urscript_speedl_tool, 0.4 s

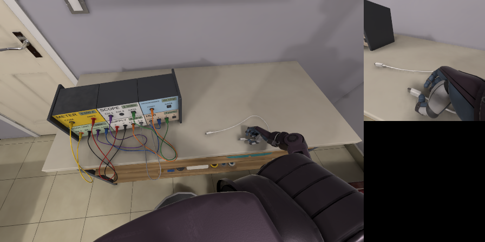R 318 658 315, -54 84 -3, -4 1 100, 9, tips 14 24 91, 15 55 91, 5 37 62, -8 34 55, -18 33 50. Base. Head -21 58. Camera 1478, 0 85 53, 100 0 0

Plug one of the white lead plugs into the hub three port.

speedl(in_tool([-0.018, 0.001, 0.031, 0.00, -0.02, 0.00]), a=5)
rq_move(224)
set_thumb([0.000, 0.000, 0.000])
set_index([0.000, 0.000, 0.000])
set_middle([0.000, 0.000, 0.000])
set_ring([0.000, 0.000, 0.000])
set_little([0.000, 0.000, 0.000])
set_base([0.000, 0.000, 0.000])
set_head([0.00, 0.00])
